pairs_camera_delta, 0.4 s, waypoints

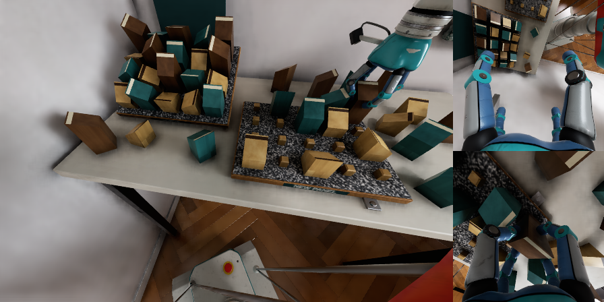R 333 -130 369, -2 63 77, 99 13 -9, 37, tips 0 -25 122, 25 0 122, 0 25 122, -25 0 122. L -157 -351 -13, 0 64 77, 76 50 -42, 126, tips 0 73 123, 73 0 123, 0 -73 123, -73 0 123. Base. Head -23 50. Camera 279, 0 -64 -77

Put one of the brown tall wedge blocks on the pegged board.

R: position x=-1 y=+0 z=-1 rotation rx=-0.1 ry=+0.1 rz=-0.2 grip=+3 thumb thumb_x=+0 thumb_y=-3 thumb_z=+0 index index_x=+2 index_y=+0 index_z=+0 middle middle_x=+0 middle_y=+2 middle_z=+0 ring ring_x=-2 ring_y=+0 ring_z=+0 | L: position x=+0 y=+0 z=+1 rotation rx=-0.1 ry=-0.1 rz=-0.1 | base forward=+0 left=+0 turn_left=+0.0 | head pan=+0.1 tilt=-0.1
